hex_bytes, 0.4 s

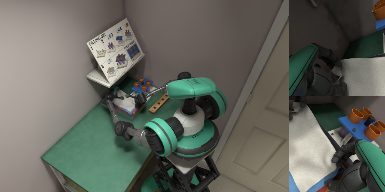R -49 1222 1159, -18 98 7, 5 -6 100, 35, tips 15 22 124, 24 71 126, 7 72 126, -10 40 66, -21 40 59. L -212 1215 1272, 11 86 50, -5 51 -86, 34, tips 15 -22 124, 23 -71 126, 6 -71 125, -10 -40 66, -21 -39 59. Base. Camera 1273, 1 70 71, 100 -1 0

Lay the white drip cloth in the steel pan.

8087F577C7F88027E1A39800800800800800800800800800800800800800800800800800800800800800A3B800800800800800800800800800800800800800800800800800800
